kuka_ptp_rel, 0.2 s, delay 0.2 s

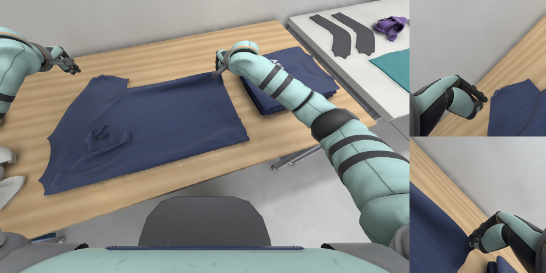R joints 65 31 -45 83 44 -69 63, 672 -55 869, 26 9 -96, 93 25 27, 0, tips 13 33 104, 18 42 106, 2 39 106. L joints 34 66 -6 103 64 -88 70, 583 439 936, 19 6 -98, -92 -34 -20, 0, tips 12 -40 99, 22 -43 106, 3 -38 103. Torso joints 193. Base. Head 0 53. Camera 162 2 1291, 44 0 -90, 0 -100 0

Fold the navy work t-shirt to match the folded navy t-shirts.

R: PTP_REL {A1 0.01, A2 -0.01, A3 -0.01, A4 -0.06, A5 0.01, A6 0.04, A7 -0.03}
L: PTP_REL {A1 1.93, A2 -0.98, A3 -1.29, A4 -2.70, A5 -0.33, A6 0.48, A7 -1.49}
L: GRIP(19.9)
L: SET_thumb({thumb_x 0.0, thumb_y 20.0, thumb_z 2.8})
L: SET_index({index_x 2.3, index_y -18.7, index_z 3.3})
L: SET_middle({middle_x -1.0, middle_y -16.1, middle_z 2.0})
